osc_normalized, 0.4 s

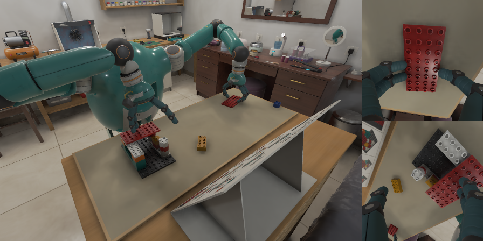R 433 -102 989, 22 19 -96, -71 -64 -29, 126, tips 0 -75 146, 12 74 147, -12 74 147. L 356 426 870, 0 0 -100, -98 -19 0, 53, tips 0 35 133, 12 -34 134, -12 -35 134. Base. Camera 886 -332 1334, -66 50 -56, 62 79 -2

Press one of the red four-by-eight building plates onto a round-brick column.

[-0.001, 0.005, -0.089, 0.000, 0.000, 0.000, -1.00, 0.000, 0.000, 0.000, 0.000, 0.000, 0.000, 0.000, 0.000, 0.000, 0.000, 0.000, 0.000, 0.000, 0.000, 0.000, 0.15, 0.000, 0.000, 0.000, 0.000, 0.000, 0.000, 0.000, 0.000, 0.000, 0.000, 0.000, 0.000]
